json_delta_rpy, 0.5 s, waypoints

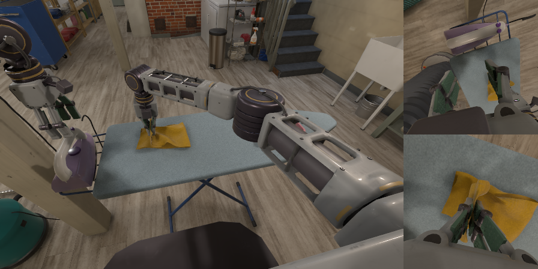R 679 77 936, -1 4 -100, -1 -100 -4, 4. L 561 287 1109, 1 0 -100, 100 -1 1, 70. Camera 107 -15 1446, 69 -16 -71, -22 -98 0

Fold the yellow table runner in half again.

{"right": {"position": {"x": -0.3, "y": 14.9, "z": -16.0}, "rotation": {"roll": 0.0, "pitch": -0.2, "yaw": 0.1}, "grip": 0.01}}
